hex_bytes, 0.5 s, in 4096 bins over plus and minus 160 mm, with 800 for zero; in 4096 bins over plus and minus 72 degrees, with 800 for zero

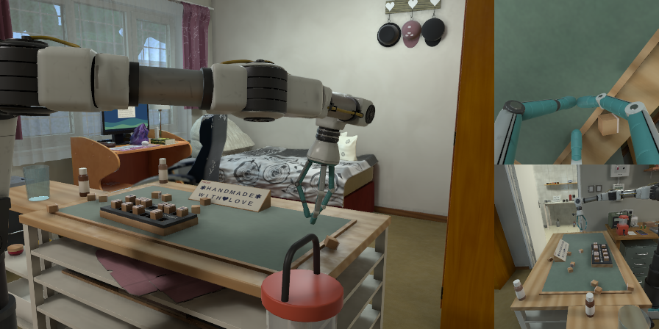R 170 323 1065, -18 98 2, 84 16 -52, 26, tips 0 -7 200, 5 4 199, -39 22 199. Base. Camera 398, 0 17 99, 100 0 0

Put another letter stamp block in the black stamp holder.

84D9478497DD7F27D2D9C800800800800800800800800800800800800
